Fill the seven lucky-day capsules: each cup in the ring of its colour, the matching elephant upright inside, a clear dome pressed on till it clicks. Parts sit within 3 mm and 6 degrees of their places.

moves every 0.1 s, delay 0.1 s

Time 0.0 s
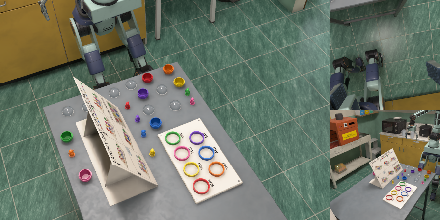C552 R391769596500600499413499451138e420675676

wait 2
R500501500e500495498
Re500490497
Re501487495
Re501484494
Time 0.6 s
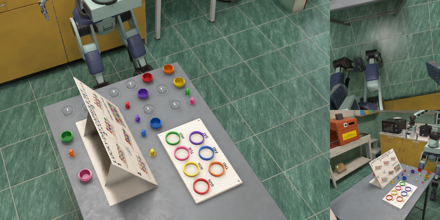C552 R391769596500600499413499451138e420672675

Re501482493
Re501481492
Re501481492
R500500500e501483492
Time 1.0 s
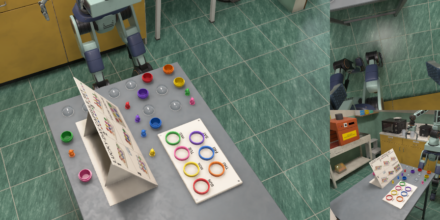C552 R391769596500600499413499451138e420663671

Re501485493
R500499501e501488495
Re501491496
hold
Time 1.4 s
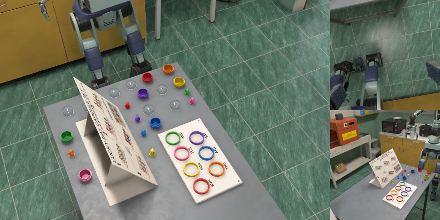C552 R391769596500600499413500451138e421658668

hold
hold
hold
hold
